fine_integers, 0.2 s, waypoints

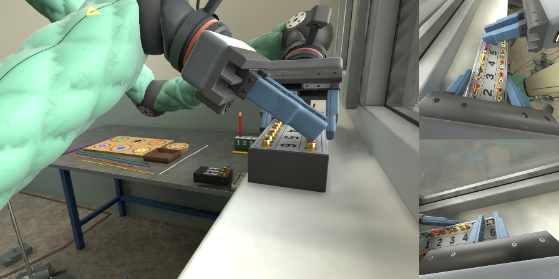R 639 127 315, 82 -10 -56, -12 -99 0, 21. L 632 229 286, -9 -77 -64, -99 11 0, 75. Camera 614 -126 367, -28 92 -27, 96 28 -4
63923,12698,31532,27235,-1594,14448,2143,63159,22920,28650,15838,-17796,7489,7493

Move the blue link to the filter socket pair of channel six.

63872,12714,31477,27239,-1594,14445,43,63104,22866,28208,15857,-17812,7466,6489
